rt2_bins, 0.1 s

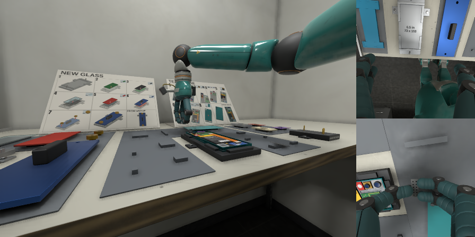R 568 -204 36, 0 -1 -100, 100 -9 0, 5, tips 0 -12 129, 12 10 130, -12 10 131. L 367 217 214, 0 0 -100, 0 -100 0, 126, tips 0 75 145, 12 -74 147, -12 -74 147. Base. Camera 178 -33 90, 93 -36 -8, -36 -93 0

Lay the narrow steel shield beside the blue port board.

0 113 125 129 128 128 130 255 128 128 128 128 128 128 128 128 128 128 128 128 128 128 128 0 128 128 128 128 128 128 128 128 128 128 128 128
